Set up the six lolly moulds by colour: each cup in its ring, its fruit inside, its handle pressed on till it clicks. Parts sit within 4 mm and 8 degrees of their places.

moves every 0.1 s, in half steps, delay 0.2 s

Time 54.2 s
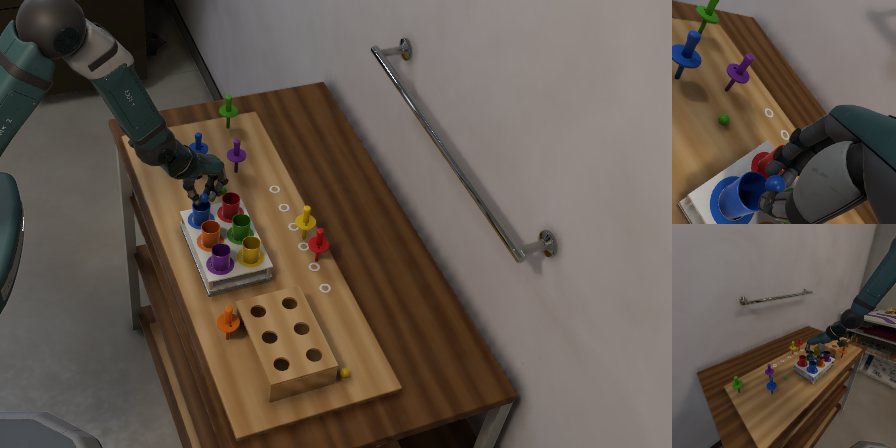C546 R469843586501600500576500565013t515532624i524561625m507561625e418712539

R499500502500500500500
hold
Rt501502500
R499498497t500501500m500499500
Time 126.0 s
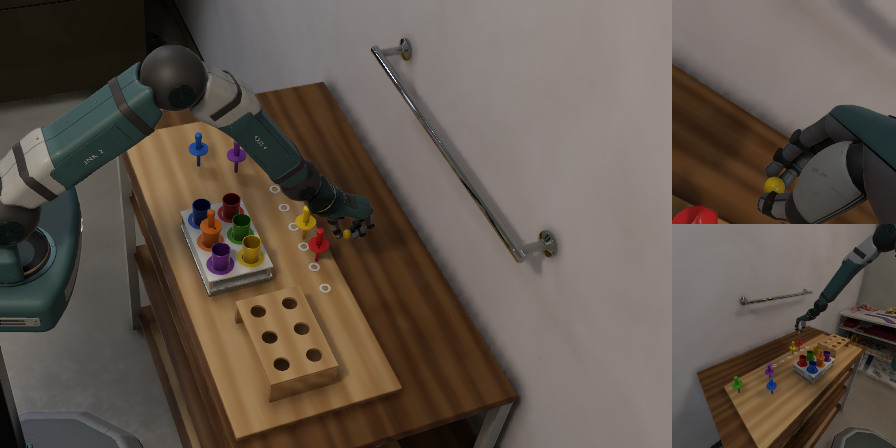C546 R539843569501599511596496527014t515531624i524560625m507560626e463725530

R384490489490482502500
R384494489490482502500
R390500489493482501500
R403510491493484501500
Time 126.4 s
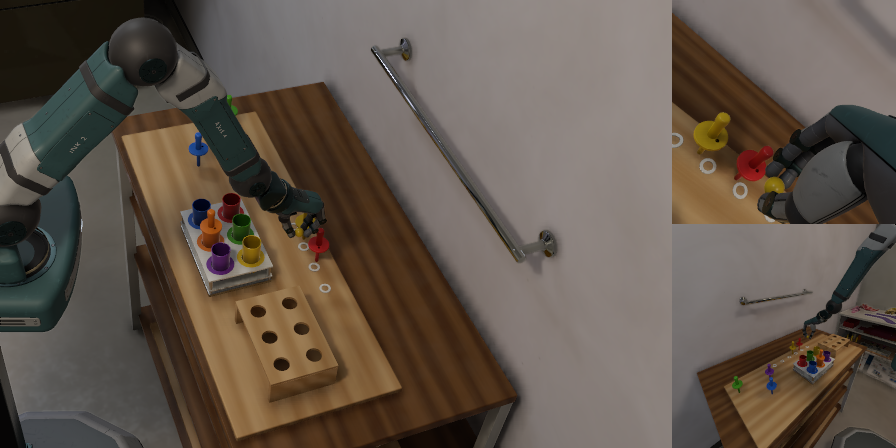C546 R515841565500600505592498539014t515531624i524560625m507560626e452713529

R424520494495486502500
R451528497497492501500
R474524499
R491512500499498502500
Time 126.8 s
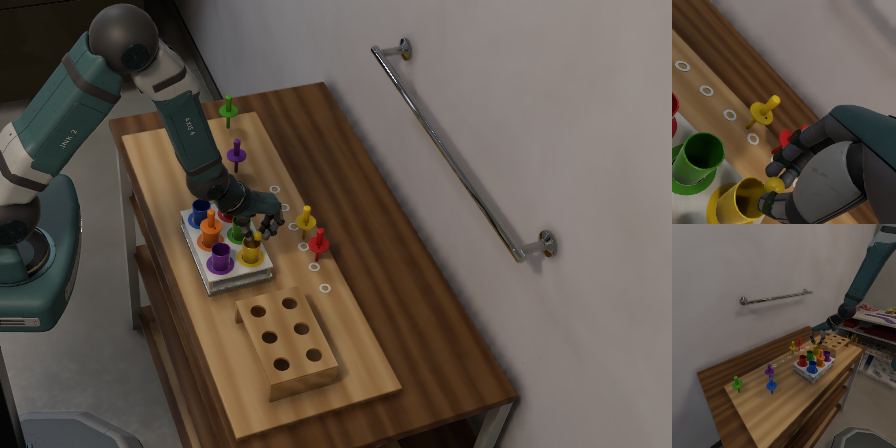C546 R497843563500600501587500549014t515531624i524560625m507560626e446708530

hold
hold
R501498503t500502500
R501496503t500501500i500499500
Rt500499500i500501500m500501500
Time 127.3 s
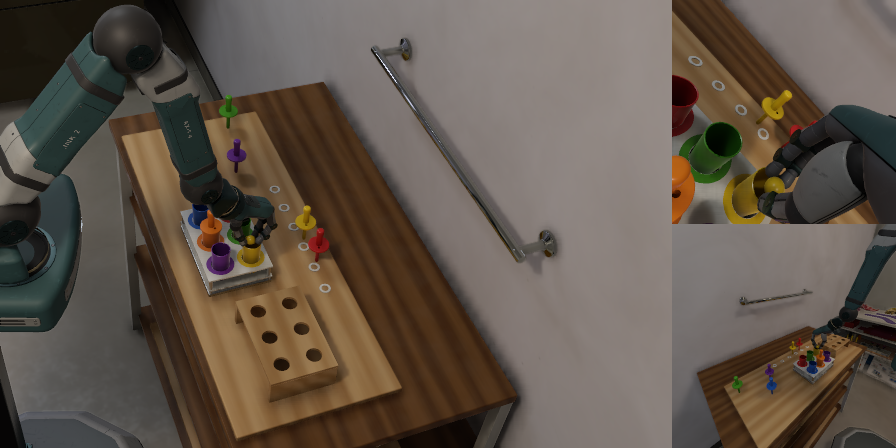C546 R495846563500600500587500550014t515531624i524560625m507560626e447710531

R500496500t500497500i500504500m500504500
R500494500t500495500i500506500m500506500
R502488501t500493500i500508500m500509500
R514478504t500496500m500506500
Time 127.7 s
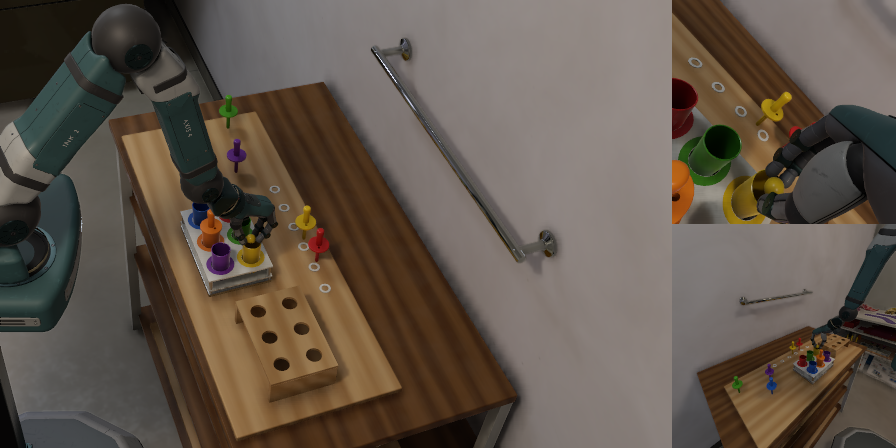C546 R495845563499600500587500550016t515530625i524561625m507562626e446709531

R531468510i500504500
R556472517501502498500
R575484524500504500500
R587496527500504500500
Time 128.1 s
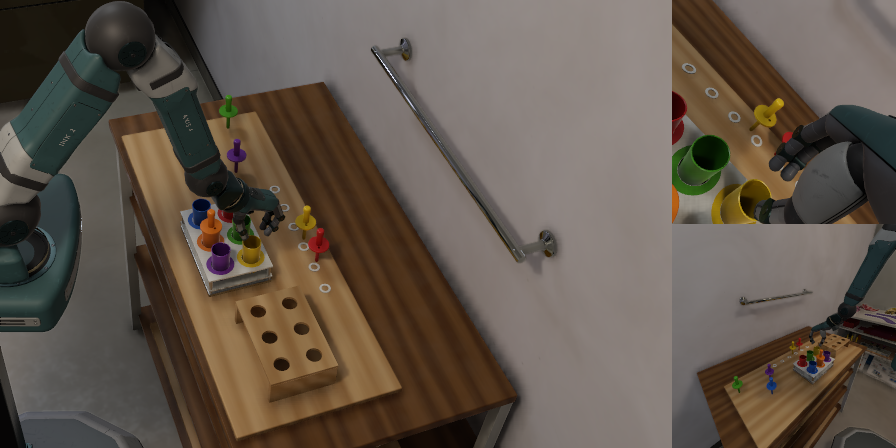C546 R498841564500600500587500549029t515524625i524568625m507569626e444707529

R589500528500504500500
R583506525
R578510523501502498500
R562516518501502498500
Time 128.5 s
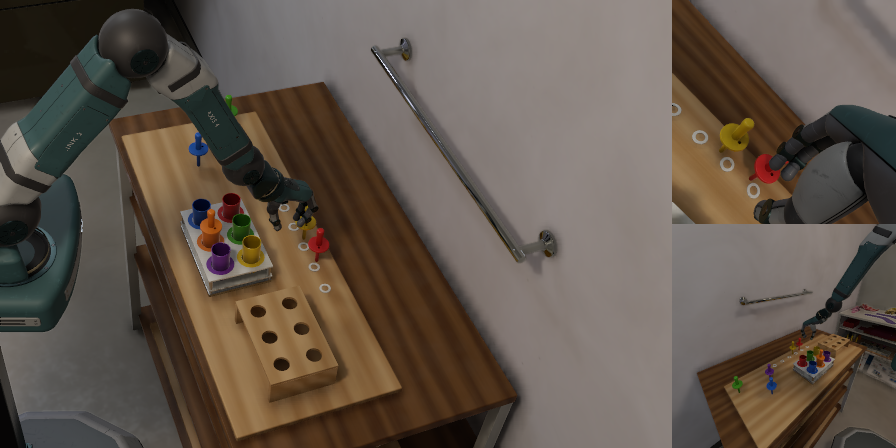C546 R515839570499600500588501547030t515524625i524569625m507570626e450712531

R544518514
R523512506
hold
hold
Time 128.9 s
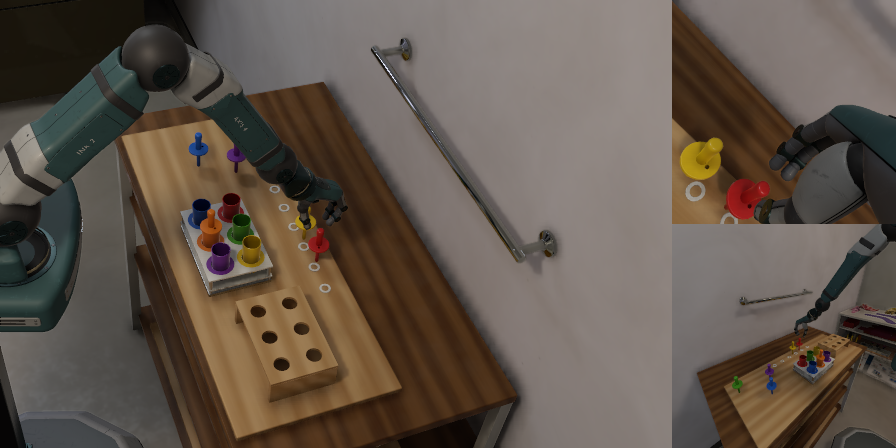C546 R528842574500600500589501546030t515524625i524569625m507570626e457719533

R498500499
hold
hold
R500520500t500507500i500495500m500494500
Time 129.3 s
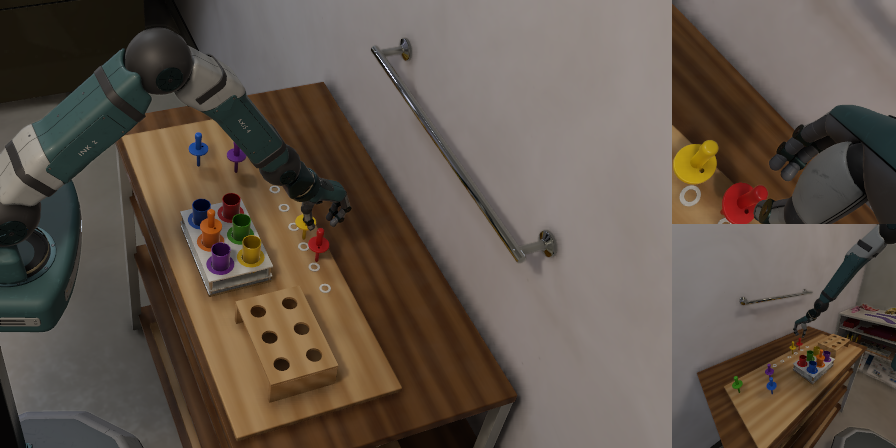C546 R529843574500600500589500546030t515524625i524569625m507570626e457720533

R500542500
R500552500i500495500m500494500
R500550500t500505500i500495500m500494500
R500538500t500505500i500495500m500494500
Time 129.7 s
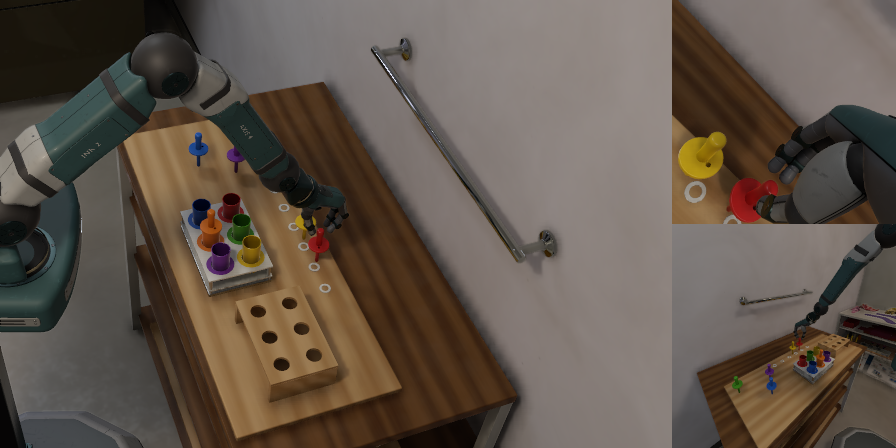C546 R529848574500600500589500546020t515530625i524565625m507565626e459723534

R500524500t500505500i500495500m500494500
R500512500t500505500i500495500m500494500
Rt500505500i500495500m500494500
Rt500501499m500499499
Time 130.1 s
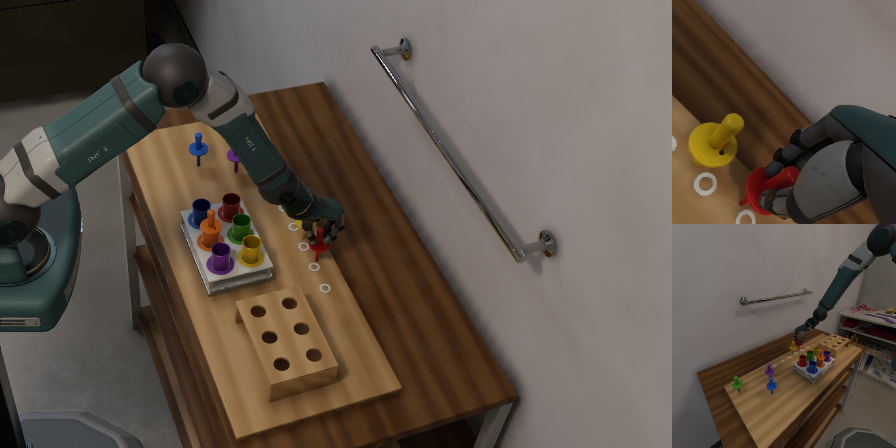C546 R529855575500600500589500546009t515535625i524560625m507558626e463728536

Rt500506498i499499499m499497498
Rt500508497i499499499
R497496501t500507498
R485476504500498500500t501505498m500498499
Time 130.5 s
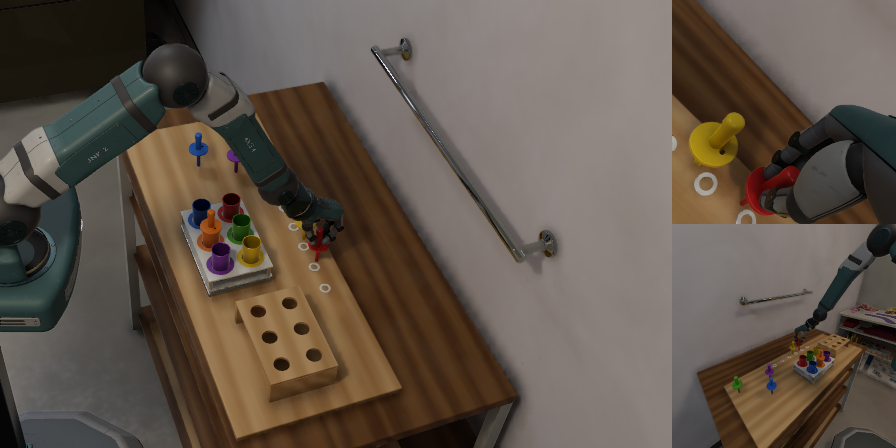C546 R529856575500600500589500546007t515535625i524558626m507556626e463729536

R468454512500496500500t501504499
R444440521500492500500
R425436529500488500500t500504499
R413438535500484500500
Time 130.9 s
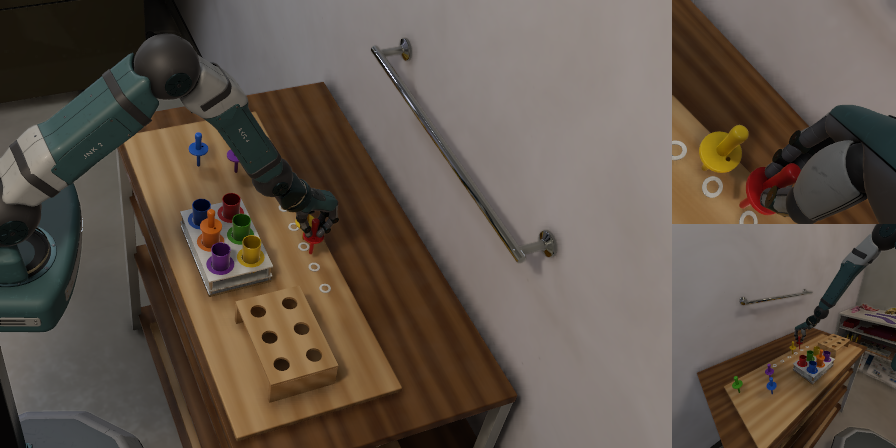C546 R525849576500600500588500548006t515536624i524559626m506556626e460724536

R408442537500484500500t500505499
R404446537499482502500i500497499
R404450537499482502500t500506498m500497499
R403458539499480502500
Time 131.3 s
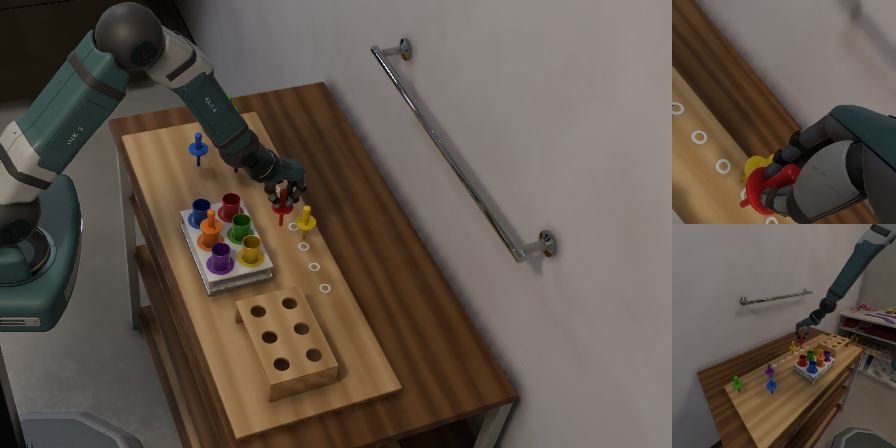C546 R507836583501600500582499557006t515536625i524559626m506556626e447712536

R407468539499480502500i499497499
R426490532500484500500
R448510522502490501500
R472514513
